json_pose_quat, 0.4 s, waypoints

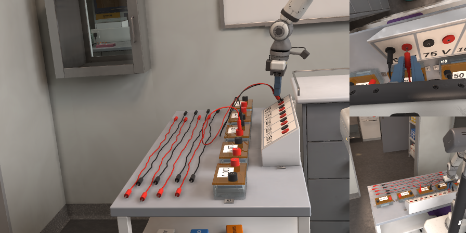R 381 -121 142, 10 -9 -99, 11 99 -8, 12. Camera 351 1624 516, 22 -94 -25, -97 -21 -9
{"arm": {"position": [0.381, -0.121, 0.142], "rotation": [0.050, 0.054, 0.996, -0.044], "gripper": 0.012}}

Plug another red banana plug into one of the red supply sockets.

{"arm": {"position": [0.373, -0.120, 0.128], "gripper": 0.000}}
